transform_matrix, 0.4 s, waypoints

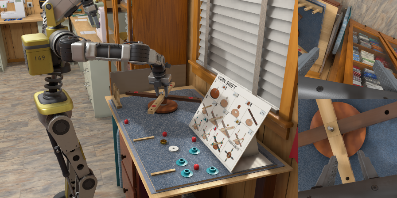R 518 -162 122, 20 18 -96, 67 -74 0, 41. L 324 340 437, 26 0 -97, 0 100 0, 110. Base. Camera -227 -1614 778, 38 84 -39, 90 -43 -2
right matrix: 0.710 0.675 0.200 0.518 0.651 -0.738 0.178 -0.162 0.268 0.003 -0.963 0.122; gripper: 0.041
left matrix: -0.966 -0.001 0.257 0.324 -0.001 1.000 -0.001 0.340 -0.257 -0.001 -0.966 0.437; gripper: 0.110
base: 0.000 0.000 0.000

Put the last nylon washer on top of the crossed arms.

right matrix: 0.821 0.521 0.235 0.476 0.501 -0.854 0.141 -0.278 0.275 0.002 -0.962 0.134
left matrix: -0.966 -0.001 0.258 0.324 -0.001 1.000 0.000 0.340 -0.258 -0.001 -0.966 0.437
